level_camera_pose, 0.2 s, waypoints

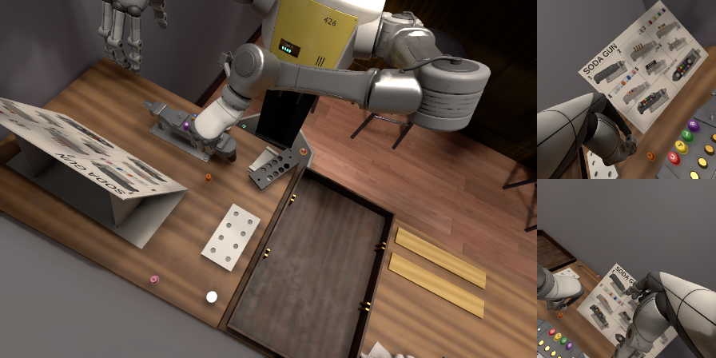R -151 392 449, 0 100 0, -35 0 -94, 104, tips 9 -10 133, 25 112 135, 7 113 135, -11 113 131. L -38 600 366, 0 100 0, 72 0 70, 3, tips 16 -36 134, 17 -62 135, 7 -49 68, -11 -46 60. Base. Camera 766, 17 89 42, 98 -19 0
R462598362500600500465500406104t500500500i500500500m500500500r500500500 L490650342500600500572500570003t500500500i500500500m500500500r500500500 B500500500

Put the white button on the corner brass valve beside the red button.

L493652363501600500587499548000t504468486i506531484m500500501r500501501 B499500500
